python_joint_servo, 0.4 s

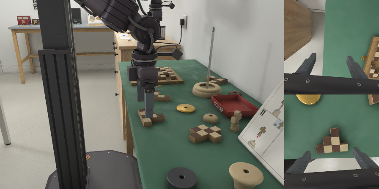R joints -40 2 24 98 -31 -57 6, 170 -348 47, 0 0 -100, 6 -100 0, 101. L joints -8 -1 33 97 -82 -86 48, 334 330 152, 1 0 -100, -1 -100 0, 73. Torso joints 946. Base. Camera 73 -962 325, 13 92 -37, 99 -14 0
right.servo_j([-0.698, 0.029, 0.422, 1.715, -0.549, -0.996, 0.101])
right.gripper.move(0.101)
left.servo_j([-0.146, -0.014, 0.572, 1.697, -1.425, -1.498, 0.846])
left.gripper.move(0.073)
torso.move(0.946)
base.move(0.000, 0.000, 0.000)

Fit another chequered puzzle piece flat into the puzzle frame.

right.servo_j([-0.694, 0.032, 0.421, 1.709, -0.547, -0.996, 0.100])
left.servo_j([-0.142, -0.020, 0.576, 1.698, -1.429, -1.505, 0.845])
